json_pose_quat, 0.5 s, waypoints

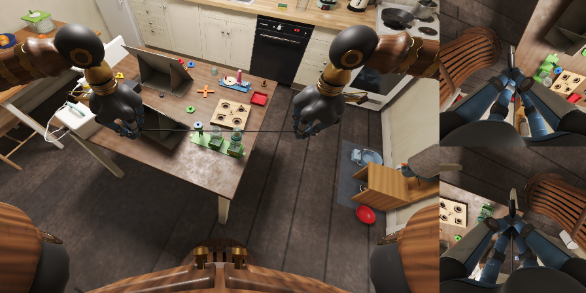R 481 -268 437, 0 0 -100, -71 71 0, 0, tips 0 -8 180, 8 0 183, -1 10 184, -10 0 184. L 481 283 438, 0 0 -100, 70 71 0, 0, tips 0 8 183, 10 -4 184, -3 -6 182, -12 3 182. Base. Head 0 57. Camera 106 2 937, 54 0 -84, 0 -100 0
{"right": {"position": [0.481, -0.268, 0.437], "rotation": [0.002, 0.383, -0.924, 0.001], "gripper": 0.000, "thumb": [0.000, -0.008, 0.180], "index": [0.008, 0.000, 0.183], "middle": [-0.001, 0.010, 0.184], "ring": [-0.010, 0.000, 0.184]}, "left": {"position": [0.481, 0.283, 0.438], "rotation": [0.002, -0.381, -0.925, 0.001], "gripper": 0.000, "thumb": [0.000, 0.008, 0.183], "index": [0.010, -0.004, 0.184], "middle": [-0.003, -0.006, 0.182], "ring": [-0.012, 0.003, 0.182]}, "base": [0.000, 0.000, 0.000], "head": [0.001, 0.999]}

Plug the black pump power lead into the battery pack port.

{"right": {"position": [0.481, -0.270, 0.437], "rotation": [0.002, 0.382, -0.924, 0.002], "thumb": [0.000, 0.022, 0.159], "index": [-0.038, -0.001, 0.150], "middle": [0.000, -0.038, 0.150], "ring": [0.036, 0.000, 0.150]}, "left": {"position": [0.480, 0.283, 0.439], "rotation": [0.002, -0.380, -0.925, 0.000], "thumb": [0.000, -0.026, 0.161], "index": [-0.037, 0.000, 0.150], "middle": [0.000, 0.038, 0.151], "ring": [0.031, 0.000, 0.149]}, "base": [-0.002, 0.026, -0.038], "head": [-0.002, 0.999]}
